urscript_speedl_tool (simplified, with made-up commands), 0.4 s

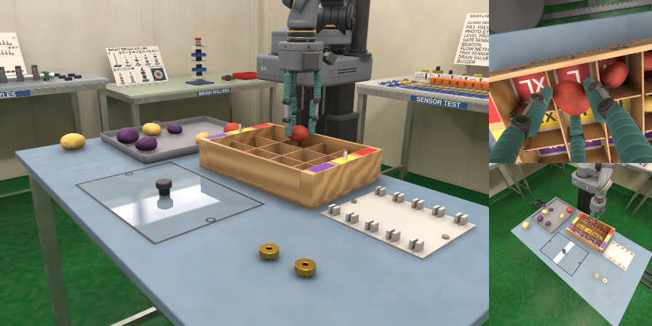R 126 244 991, 0 100 0, 96 0 -28, 51. Base. Camera 336, 0 32 95, 100 0 0

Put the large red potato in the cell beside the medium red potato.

speedl(in_tool([0.002, 0.010, 0.047, 0.00, -0.01, 0.00]), a=5)
rq_move(124)
set_base([0.000, 0.000, 0.000])
